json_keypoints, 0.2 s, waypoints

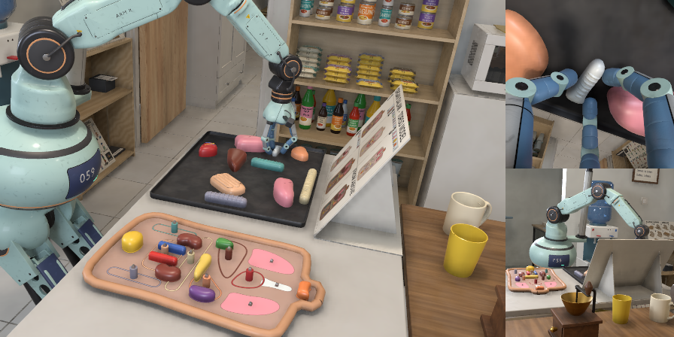R 467 352 20, -1 0 -100, -100 0 1, 32, tips 0 -24 146, 21 12 147, -22 13 146. Base. Camera 677 -970 582, -18 88 -43, 97 24 8
{"arm": {"points": [468.2, 352.3, 139.8, 493.3, 351.7, 19.6, 440.8, 351.9, 20.1], "thumb": [0.0, -23.8, 146.5], "index": [20.9, 11.8, 146.8], "middle": [-21.5, 12.7, 146.4]}, "base": [0.0, 0.0, 0.000]}

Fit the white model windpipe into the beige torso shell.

{"arm": {"points": [468.2, 352.3, 139.9, 488.7, 351.7, 19.7, 445.2, 351.9, 20.1], "thumb": [0.0, -18.8, 146.5], "index": [15.9, 8.9, 146.8], "middle": [-17.6, 10.7, 146.4]}, "base": [0.0, -0.2, 0.000]}
